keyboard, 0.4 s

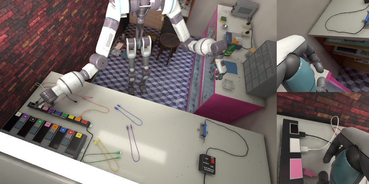R -678 1066 500, -8 99 -7, -66 0 75, 10, tips 24 36 133, 26 80 135, 9 54 93. L 677 900 690, 1 100 0, -55 1 84, 2, tips 24 -42 133, 27 -75 135, 9 -54 93. Base. Camera 1102, 4 86 50, 100 -5 0

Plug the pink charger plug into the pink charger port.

R> a8 f26 s14 q11 index 0 1 0
